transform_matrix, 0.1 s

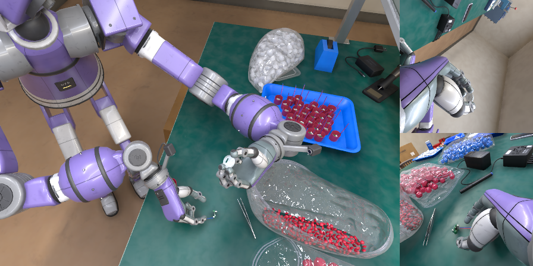R 562 178 784, 28 70 -66, 85 -49 -16, 19, tips 15 23 124, 16 71 125, 6 43 74, -10 40 66. L 596 217 1031, -12 -65 75, -33 74 58, 17, tips 15 -28 124, 24 -59 125, 6 -61 124, -10 -43 56. Camera 777 36 1453, -51 32 -80, 52 85 1
right matrix: 0.435 0.855 0.282 0.562 0.518 -0.494 0.698 0.178 0.736 -0.158 -0.658 0.784; gripper: 0.019; thumb: 0.015 0.023 0.124; index: 0.016 0.071 0.125; middle: 0.006 0.043 0.074; ring: -0.010 0.040 0.066
left matrix: 0.936 -0.330 -0.122 0.596 0.178 0.743 -0.645 0.217 0.303 0.582 0.754 1.031; gripper: 0.017; thumb: 0.015 -0.028 0.124; index: 0.024 -0.059 0.125; middle: 0.006 -0.061 0.124; ring: -0.010 -0.043 0.056

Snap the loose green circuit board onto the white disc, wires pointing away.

right matrix: 0.436 0.855 0.282 0.564 0.518 -0.495 0.698 0.179 0.736 -0.158 -0.659 0.783; index: 0.015 0.070 0.125; middle: 0.006 0.043 0.075
left matrix: 0.935 -0.332 -0.124 0.596 0.177 0.741 -0.647 0.217 0.307 0.583 0.752 1.031; gripper: 0.002; thumb: 0.016 -0.042 0.120; index: 0.023 -0.056 0.124; middle: 0.006 -0.052 0.121; ring: -0.010 -0.044 0.056
